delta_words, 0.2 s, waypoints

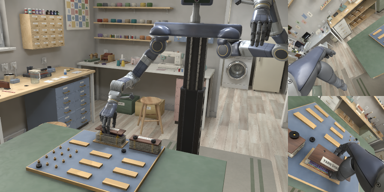R -166 561 1235, 0 100 0, -37 0 -93, 54, tips 16 12 124, 24 82 126, 6 82 125, -10 42 58, -22 41 53. L 462 70 1059, 0 100 0, 36 0 93, 96, tips 15 12 123, 21 -106 124, 4 -106 125, -13 -107 122, -28 -104 102. Base. Camera 1482, 1 29 96, 100 -3 0

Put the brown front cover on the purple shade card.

R down 4 tipaway 0 close 15t500507499i500496499m500496499r500500501l500500500 L right 0 B500500500
